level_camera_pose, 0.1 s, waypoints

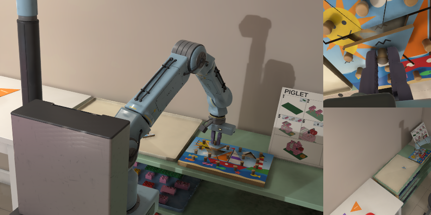R 269 792 1543, 0 100 0, 87 0 -49, 13. Base. Camera 859, 3 39 92, 100 -7 0
R567698636500600500587500451013 B500500500

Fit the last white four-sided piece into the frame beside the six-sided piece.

R567703636500600500587500451009
